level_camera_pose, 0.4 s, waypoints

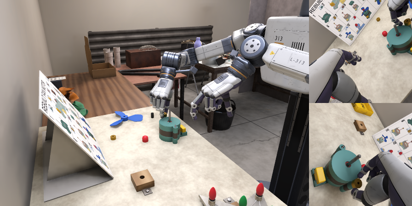R 31 379 812, -4 100 -1, -42 -2 -91, 14, tips 15 27 124, 16 67 125, 6 44 74, -10 40 66, -22 39 59. L 176 300 628, 0 100 0, 100 0 7, 96, tips 15 11 123, 24 -104 125, 6 -104 125, -10 -40 66, -21 -39 60. Base. Camera 462, -1 38 92, 100 2 0
R508595453496600499458498409014t500500500i500500500m500500500r500500500l500500500 L544575407500600500600500507096t500500500i500500500m500500500r500500500l500500500 B500500500

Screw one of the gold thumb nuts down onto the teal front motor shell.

R508595453497600499458498409007t500505500i500495500
